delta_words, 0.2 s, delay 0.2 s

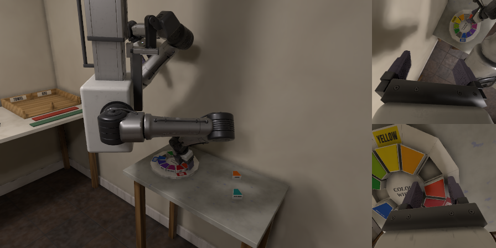R 38 712 1097, 24 93 29, 76 0 -65, 58. L -204 237 1391, 50 87 1, -29 18 -94, 94. Base. Camera 1534, 2 41 91, 100 -5 0

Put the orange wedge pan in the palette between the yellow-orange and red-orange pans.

R up 13 tipaway 0 open 1 L right 0 B500500500
